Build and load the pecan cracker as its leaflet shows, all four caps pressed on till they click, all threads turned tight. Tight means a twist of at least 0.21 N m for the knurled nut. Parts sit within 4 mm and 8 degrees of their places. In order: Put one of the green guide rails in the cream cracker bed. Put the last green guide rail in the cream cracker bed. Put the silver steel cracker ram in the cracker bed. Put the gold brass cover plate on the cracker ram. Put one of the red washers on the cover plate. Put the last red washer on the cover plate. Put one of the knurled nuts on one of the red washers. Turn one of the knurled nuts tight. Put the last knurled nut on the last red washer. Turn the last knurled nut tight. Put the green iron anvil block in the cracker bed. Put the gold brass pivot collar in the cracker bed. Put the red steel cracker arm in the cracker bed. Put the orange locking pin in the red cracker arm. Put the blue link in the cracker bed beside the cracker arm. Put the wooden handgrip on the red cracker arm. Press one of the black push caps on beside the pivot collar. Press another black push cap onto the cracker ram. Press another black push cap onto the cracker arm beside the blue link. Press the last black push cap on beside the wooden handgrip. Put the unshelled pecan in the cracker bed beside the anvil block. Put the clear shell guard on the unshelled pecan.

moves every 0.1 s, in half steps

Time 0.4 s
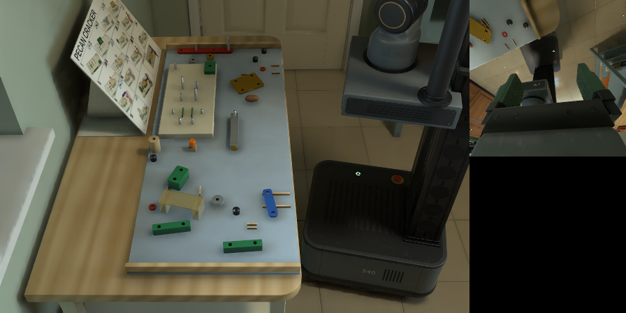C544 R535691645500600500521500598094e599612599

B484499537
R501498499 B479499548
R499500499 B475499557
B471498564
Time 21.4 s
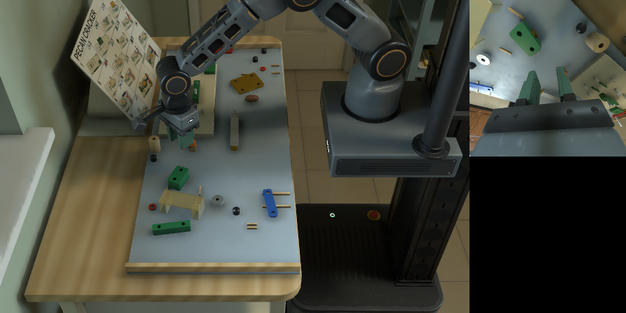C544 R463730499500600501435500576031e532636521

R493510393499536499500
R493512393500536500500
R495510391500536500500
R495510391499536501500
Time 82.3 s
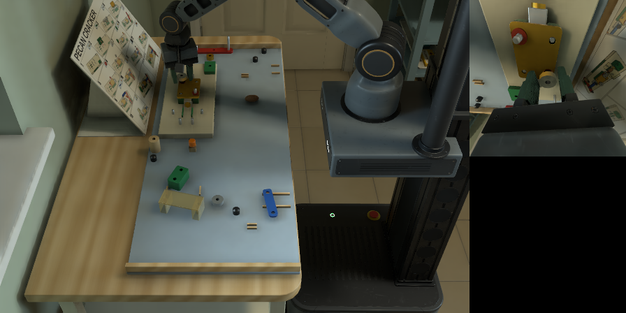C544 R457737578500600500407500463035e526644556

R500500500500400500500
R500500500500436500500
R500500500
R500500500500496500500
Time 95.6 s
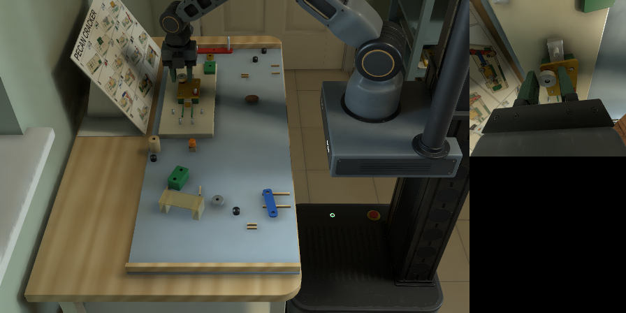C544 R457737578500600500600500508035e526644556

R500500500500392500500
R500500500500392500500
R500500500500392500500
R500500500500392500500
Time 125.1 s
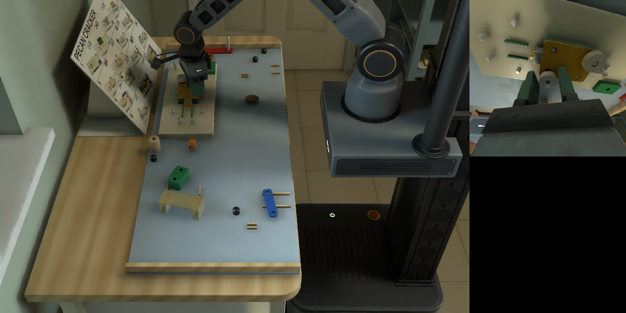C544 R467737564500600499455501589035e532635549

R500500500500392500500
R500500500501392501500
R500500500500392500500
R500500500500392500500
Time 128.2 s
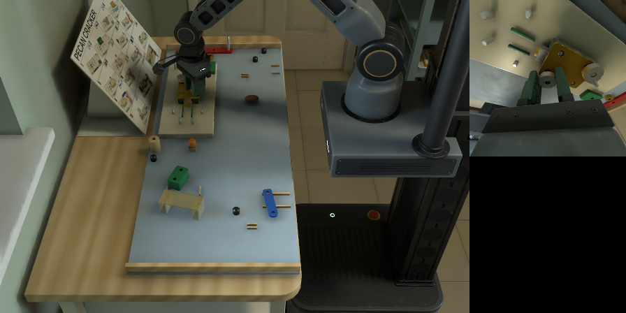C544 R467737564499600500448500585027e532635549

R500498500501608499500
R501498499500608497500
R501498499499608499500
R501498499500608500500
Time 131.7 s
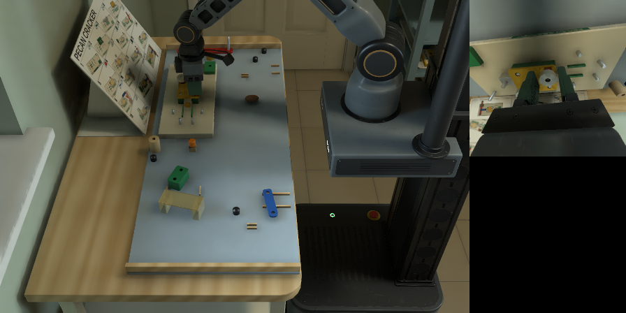C544 R467737564500600500510500401035e532635549

R500500500500408500500
R500500500500394500500
R500500500499392501500
R500500500499392501500
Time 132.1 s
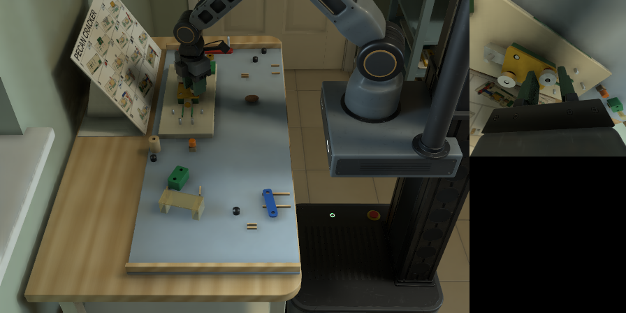C544 R467737564500600500573500432035e532635549

R501500501500392500500
R500500500500392500500
R500500500500392500500
R500500500500392500500
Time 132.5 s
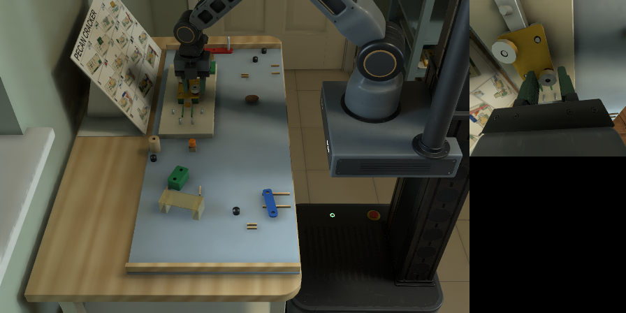C544 R467737564500600500600500503035e532635549

R500500500500392500500
R500500500500392500500
R500500500500392500500
R500500500500392500500
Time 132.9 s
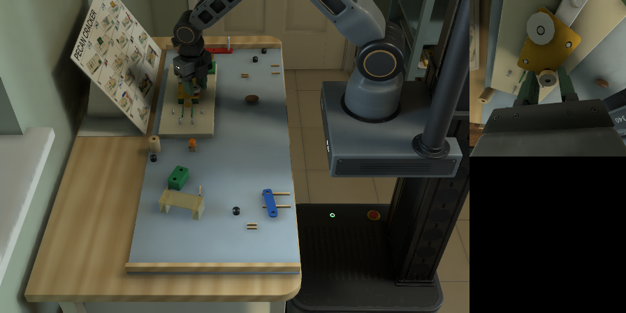C544 R467737564500600500569500573035e532635549

R500500500499392501500
R500500500499392501500
R500498500500392500500
R500498500500392500500
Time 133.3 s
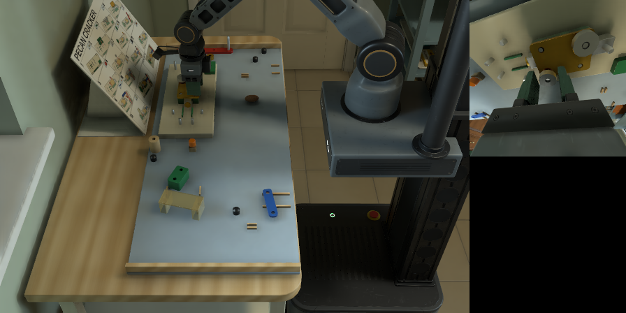C544 R467737564500600499497501600035e532635549

R500500500500392500500
R501500501500392500500
R500500500500392500500
R500500500499392501500
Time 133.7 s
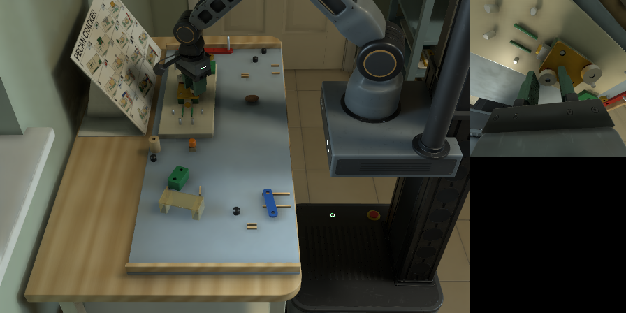C544 R467737564500600500427501569035e532635549

R500500500499392501500
R500500500501392501500
R500500500501392501500
R500500500500392500500
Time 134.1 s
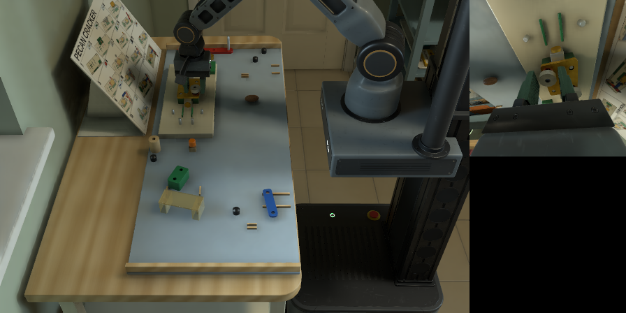C544 R467737564500600500400500497035e532635549

R500500500500394500500
R500500500500392500500
R500500500499408501465
R500500500499448501500
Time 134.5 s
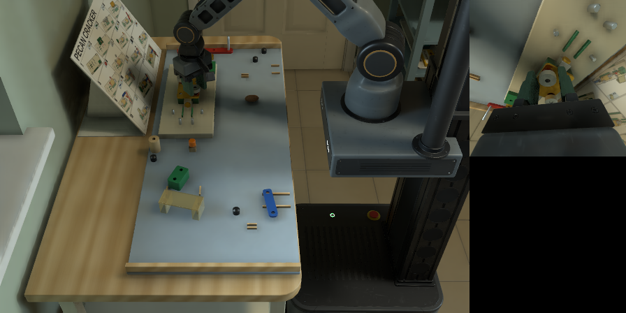C544 R467737564500600500429500430035e532635549

R500502500500484500500
hold
hold
hold
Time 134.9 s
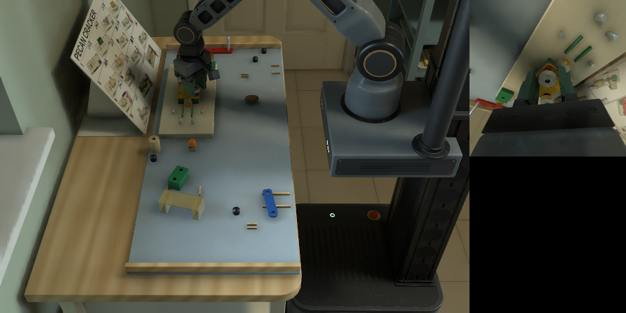C544 R467737564500600500434500425035e532635549

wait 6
R500502500
R500504500
hold
hold
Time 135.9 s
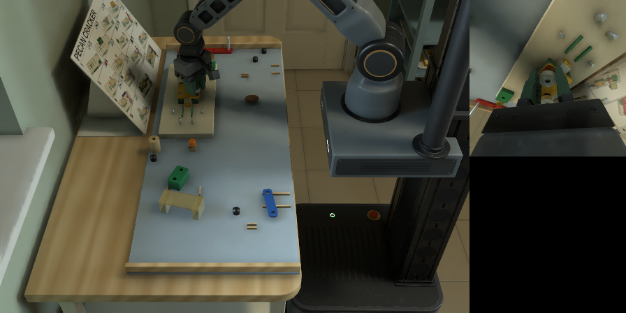C544 R467737564500600500434500425027e532635549

R500504500500544500500
R500504500500588500500
R500504500500606500500
R500504500500608500500
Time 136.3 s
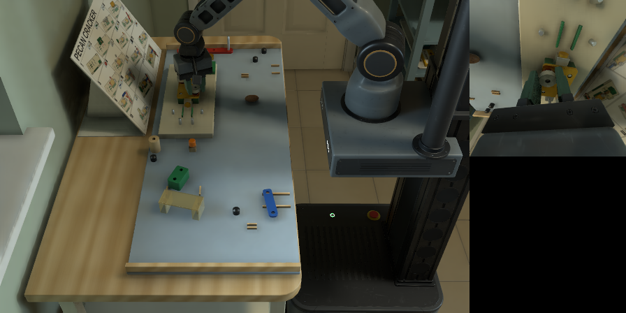C544 R467737564500600500403500474027e532635549

R500504500500610500500
R500504500500610500500
R500504500499610499500
R500504500499610499500
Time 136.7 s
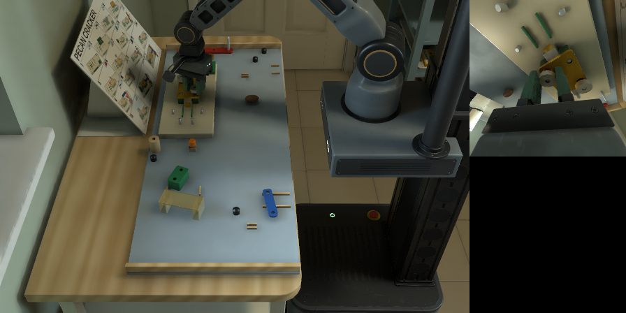C544 R467737564499600499414500551027e532635549

R500504500501610499500
R500504500500608497500
R500502500499608499500
R500502500500610500500
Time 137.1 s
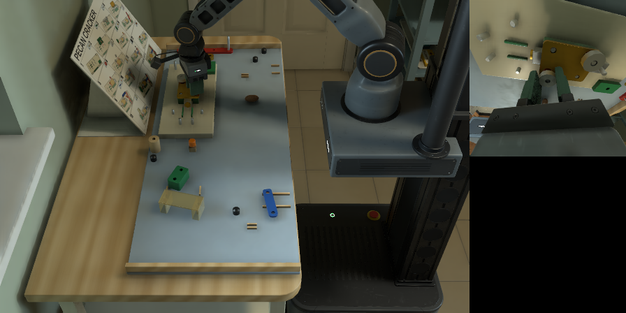C544 R467737564500600500475500597027e532635549

R500502500500610500500
R500502500499610499500
R500502500499608499500
R500502500500608500500
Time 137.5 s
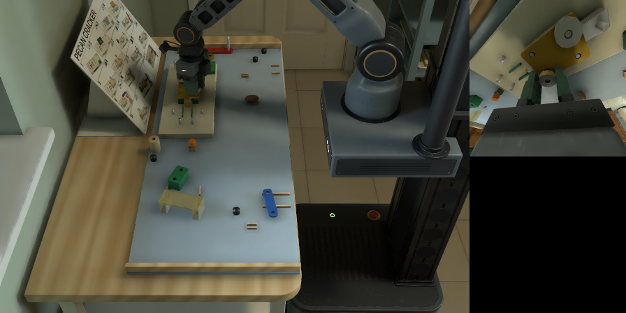C544 R467737564500600500551500586027e532635549

R500502500500608500500
R500502500500608500500
R500502500500608500500
R500502500500608500500
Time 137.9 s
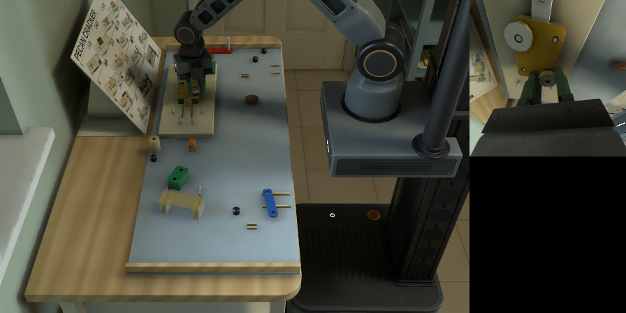C544 R467737564500600500597500525027e532635549

R499502499500610500500
R499502499500608500500
R499502499499608499500
R499502499499608499500
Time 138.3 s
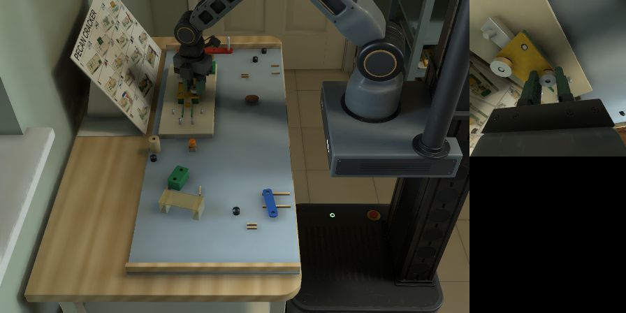C544 R467737564500600499586500449027e532635549

R500502500500608500500
R500502500501608499500
R500502500501608499500
R499502499500602500500
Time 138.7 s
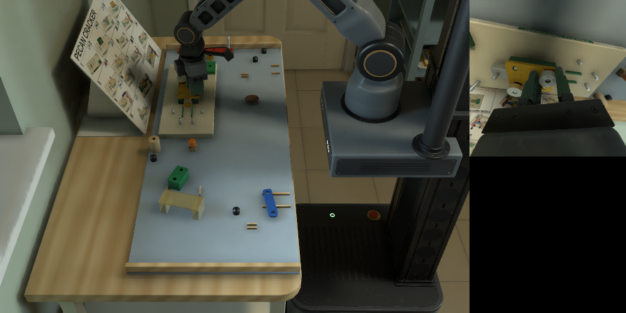C544 R467737564500600500525500403027e532635549

R499502499500564500500
R499502499500524500500
R499502499500504500500
hold
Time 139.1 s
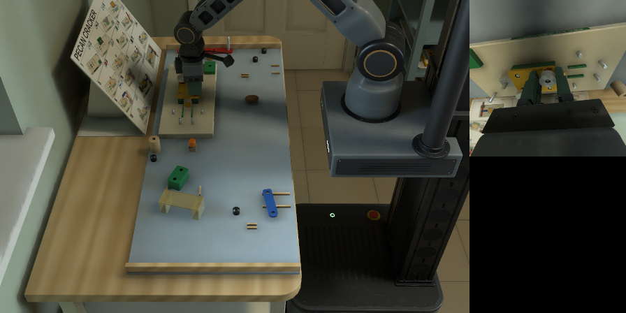C544 R467737564500600500505500400027e532635549

hold
R499502499500498500510
R499502499500498500508
hold
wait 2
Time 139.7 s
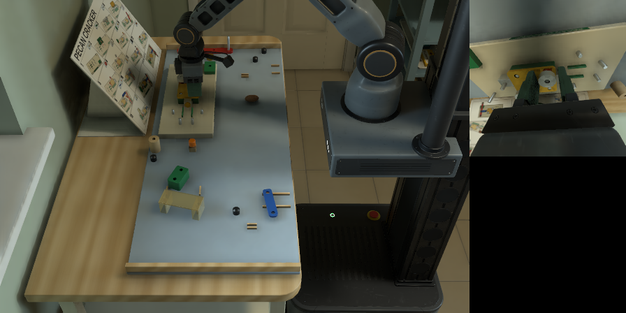C544 R467738564500600500506500400035e531635549

hold
R501498501500492500500
R500498500500456500500
R500500500500418500500
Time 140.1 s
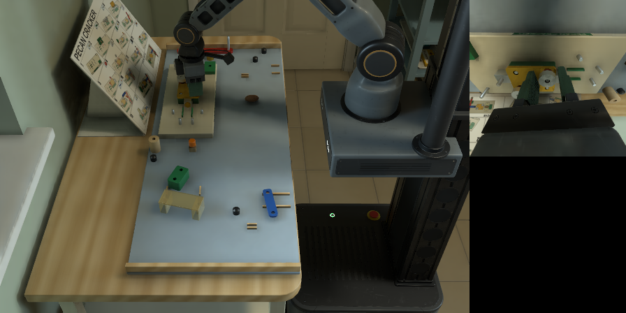C544 R467737564500600500527500404035e532635549

R500500500499396501500
R500500500499392501500
R500500500500392500500
R500500500500392500500
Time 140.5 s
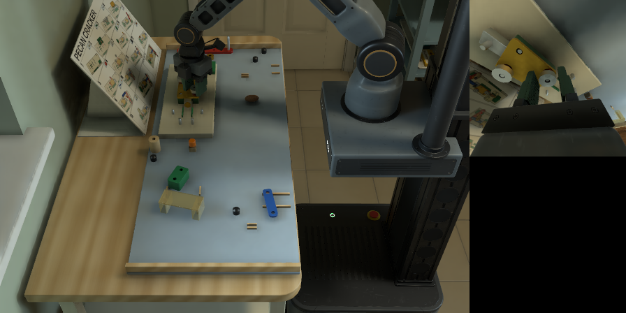C544 R467737564500600500587500450035e532635549

R500500500500392500500
R501500501500392500500
R500500500500392500500
R500500500500392500500
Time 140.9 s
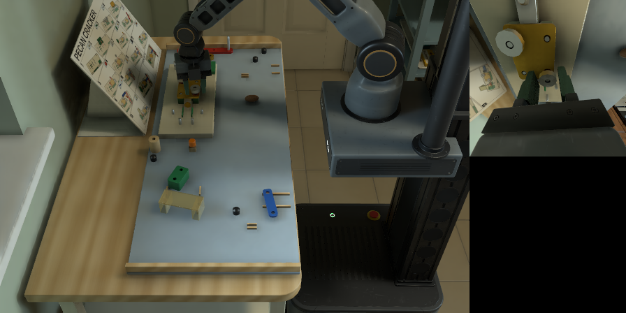C544 R467737564500600500597500526035e532635549

R500500500500392500500
R500500500500392500500
R500500500500392500500
R500500500499392501500
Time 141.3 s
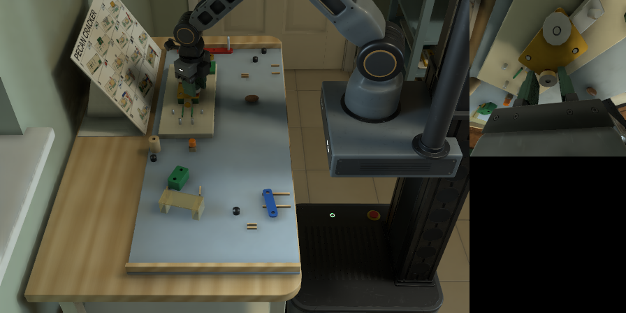C544 R467737564500600500550500587035e531635549

R500500500499392501500
R500500500500392500500
R500500500500392500500
R500500500500392500500
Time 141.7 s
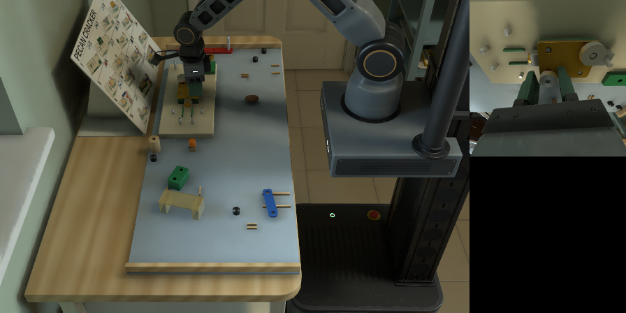C544 R467737564500600499474501597035e532635549

R500500500500392500500
R500500500500392500500
R500500500500392500500
R500500500499392501500
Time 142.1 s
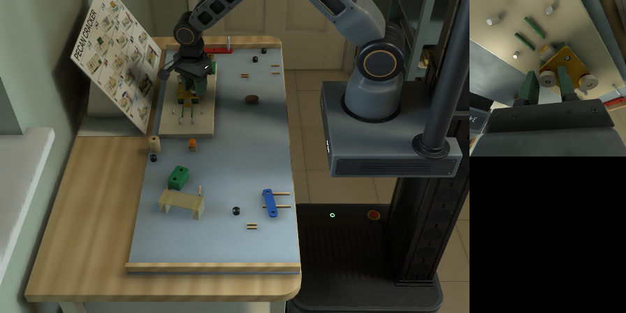C544 R467737564500600500413501550035e531635549

R500500500499392501500
R500500500501392501500
R500500500501392501500
R500500500500392500500
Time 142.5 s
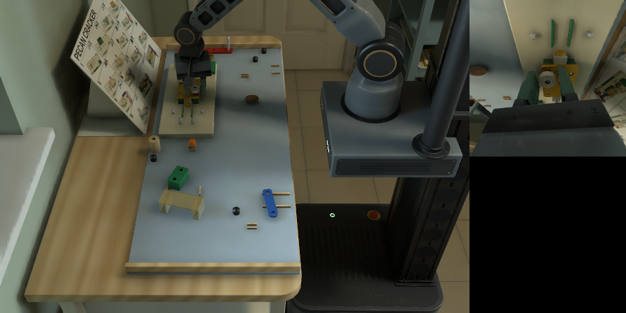C544 R467737564500600500403500474035e531635549

R500500500500392500500
R500500500500398500465
R500500500499436501500
R500502500499476501500
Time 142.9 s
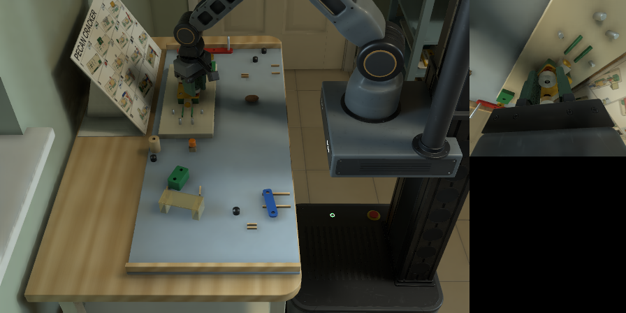C544 R467738564500600500433499426028e531635549

R500502500500496500500
hold
hold
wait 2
R500502500500544500500
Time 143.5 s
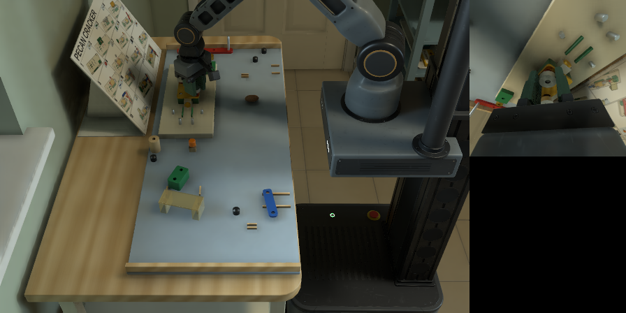C544 R467738564500600500434500425027e531635549

R500502500500588500500
R500502500500608500500
R500502500500610500500
R500502500500610500500
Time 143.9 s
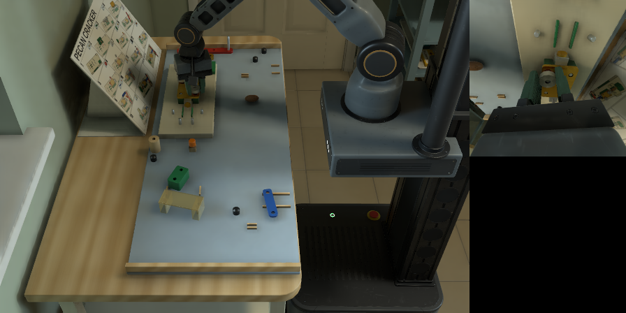C544 R467738564500600500401499485027e532635549

R500500500499608499500
R500500500499608499500
R500500500500608500500
R500500500501608499500
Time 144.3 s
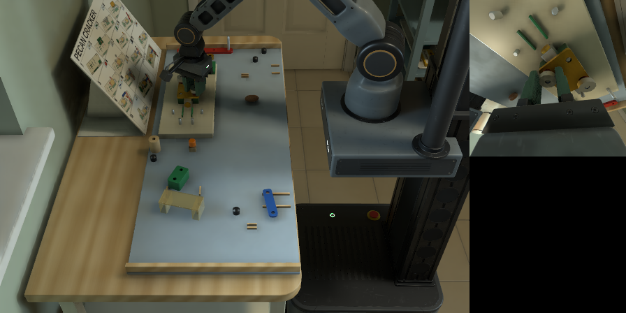C544 R467738564499600500419500559027e532635549

R500500500500608497500
R500500500499610499500
R500500500499608499500
R500500500500608500500
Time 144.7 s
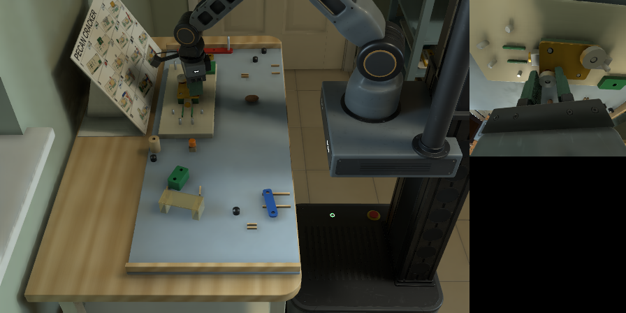C544 R467738564500600500485500599027e531635549

R501500499500608500500
R501500499500608500500
R501500499500608500500
R501500499499608499500
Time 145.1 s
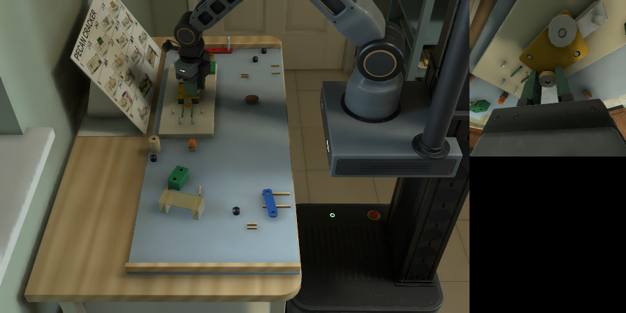C544 R467738564500600500559500581027e532635549

R500500500499608499500
R500500500500608500500
R500500500500610500500
R500500500500608500500
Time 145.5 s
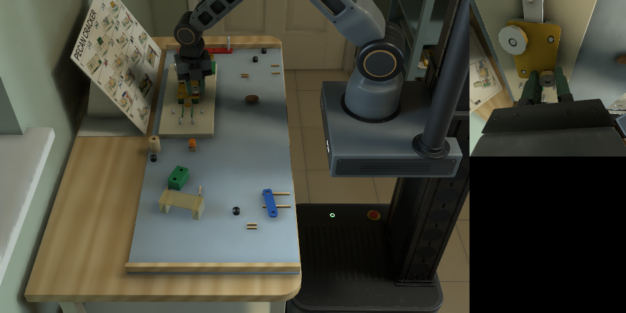C544 R467738564500600500599500515026e531635549

R500500500500608500500
R500500500500608500500
R500500500500608500500
R500500500499608499500
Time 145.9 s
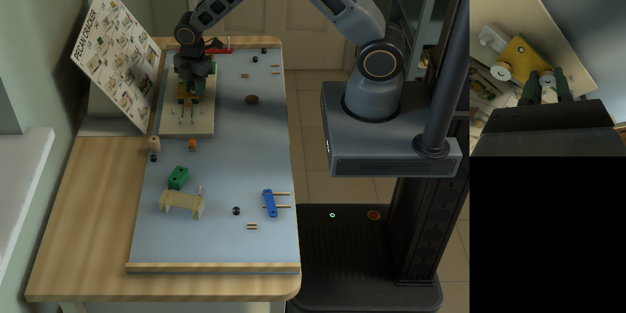C544 R467738564500600500581500441026e532635549

R500500500499608499500
R500500500499608499500
R500500500499602499500
R500500500499566499500
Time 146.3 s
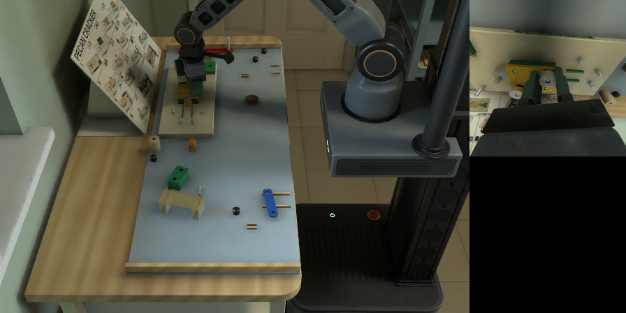C544 R467738564499600500516500401026e531635549

hold
R500500500499504499500
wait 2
R500500500499500499510
R500500500499500499509
hold
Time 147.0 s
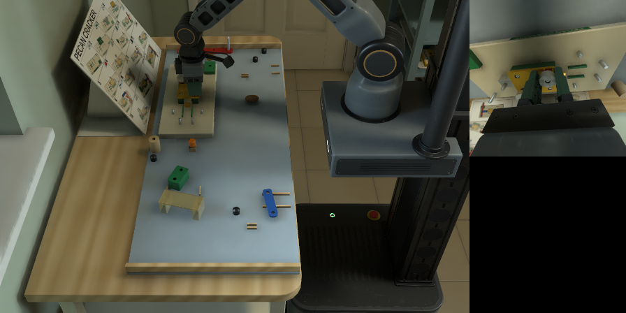C544 R467738564499600500505500400026e531635549

hold
hold
hold
R501500499500492500500
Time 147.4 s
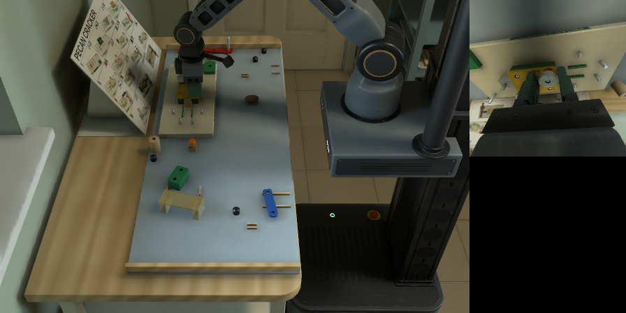C544 R467738564500600499506499400035e531635550

R501500499500456500500
R500498500500416500500
R500498500500396500500
R500500500500392500500
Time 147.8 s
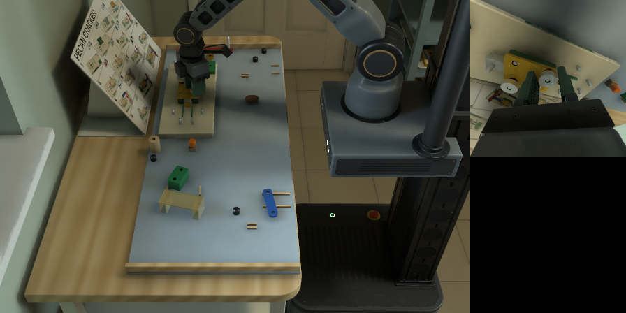C544 R467738564500600500561500420035e531635549

R500500500500392500500
R500500500499392501500
R500500500499392501500
R500500500500392500500
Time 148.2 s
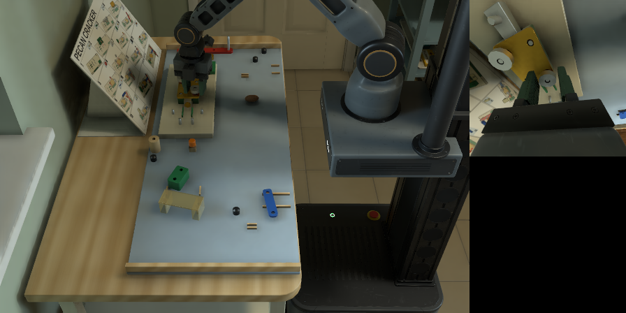C544 R467738564500600499599500487035e532635549

R500500500500392500500
R500500500500392500500
R500500500500392500500
R500500500500392500500
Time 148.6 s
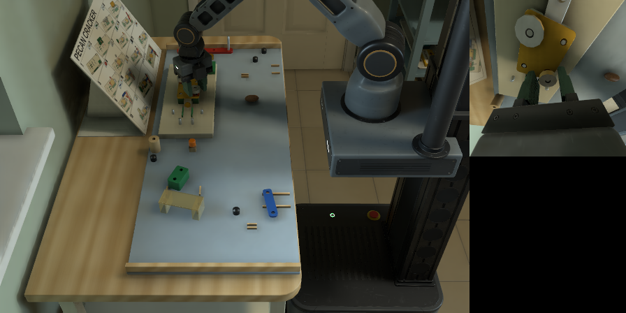C544 R467738564500600500580500561035e531635549

R500500500500392500500
R500500500499392501500
R500500500499392501500
R500500500500392500500
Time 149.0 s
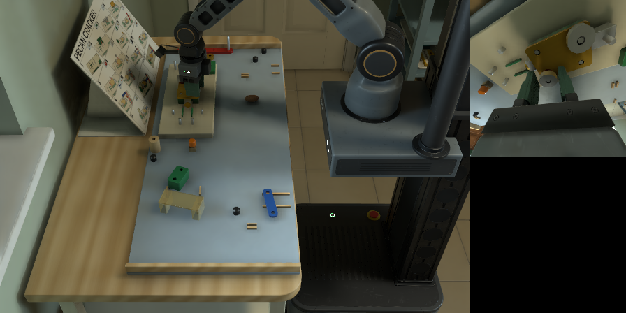C544 R467738564500600499513501599035e531635549

R500500500500392500500
R500500500500392500500
R500500500500392500500
R500500500500392500500
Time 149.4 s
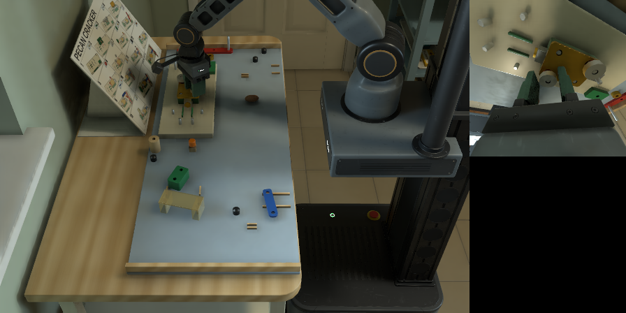C544 R467738564500600500439500579035e531635549

R500500500499392501500
R500500500499392501500
R500500500501392501500
R500500500501400501465
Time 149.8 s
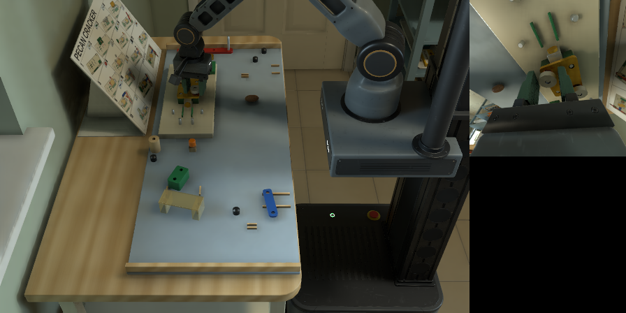C544 R467738564500600500401500514035e531635549

R500500500500436500500
hold
R500502500500496500500
hold
hold
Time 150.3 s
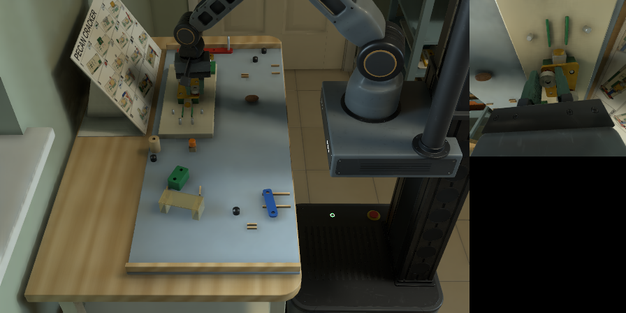C544 R467738564500600500400500494026e531635549

hold
hold
R500502500500544500500
R500502500500586500500
R500502500500606500500
